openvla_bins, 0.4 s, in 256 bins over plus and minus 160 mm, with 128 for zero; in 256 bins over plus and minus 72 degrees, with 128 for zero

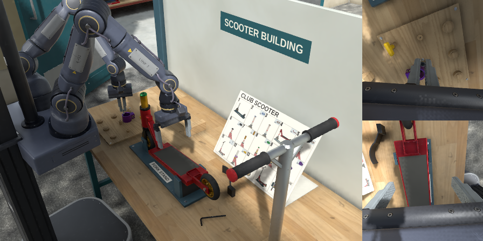R -23 67 1306, 11 89 45, -84 33 -44, 110. L -280 -58 1733, 5 84 54, -99 12 -10, 8. Base. Camera 1723, -5 -84 -54

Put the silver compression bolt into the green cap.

128 128 128 128 128 128 255 151 92 65 127 109 116 1 128 128 128
